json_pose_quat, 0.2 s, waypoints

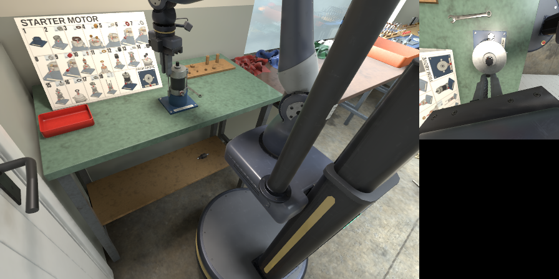R 443 256 1002, 0 0 -100, -93 -35 0, 9. Base. Camera -227 519 1353, 59 -43 -69, -51 -85 9
{"arm": {"position": [0.443, 0.256, 1.002], "rotation": [0.000, -0.823, 0.568, 0.001], "gripper": 0.009}, "base": [0.000, 0.000, 0.000]}

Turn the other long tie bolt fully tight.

{"arm": {"position": [0.446, 0.257, 1.003], "rotation": [0.000, -0.693, 0.721, 0.001], "gripper": 0.006}}
